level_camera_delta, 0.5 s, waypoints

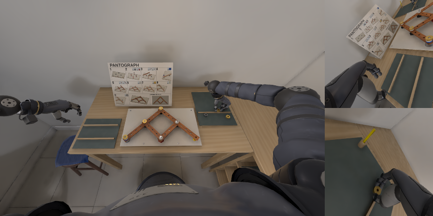R 394 612 454, 1 97 -25, 97 5 22, 18, tips 15 31 124, 24 63 125, 6 65 125, -10 40 60, -21 39 53. L -475 488 311, 0 100 0, -56 0 -83, 41, tips 15 -19 124, 24 -75 125, 6 -75 125, -10 -40 65, -21 -39 59. Base. Head -9 53. Camera 640, 0 80 61, 100 0 0

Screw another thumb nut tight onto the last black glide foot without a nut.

R490450496501486503485t501517495i499492498m499491497r500502497l500502498 L500500500500500500501t500500500i500500500m500500500r500500500l500499499 B500500500
